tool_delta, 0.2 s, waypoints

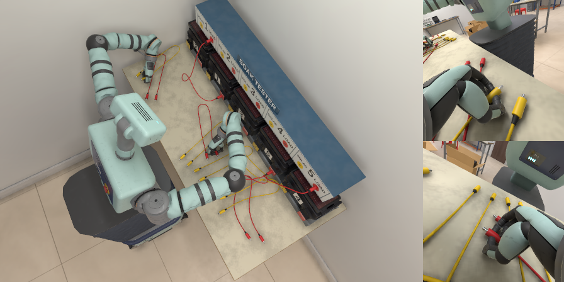R 51 1261 448, 13 94 -32, -93 0 -37, 0, tips 14 29 89, 16 47 90, 5 36 59. L -337 1267 870, -46 88 -15, -30 0 95, 2, tips 15 -28 89, 16 -48 90, 6 -37 59. Base. Camera 1265, 2 93 38, 100 -2 0

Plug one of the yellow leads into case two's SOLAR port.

R494517476505497493500t503515493i503486492m500500498 L503500492500499501498t502485492i503514492m500500497
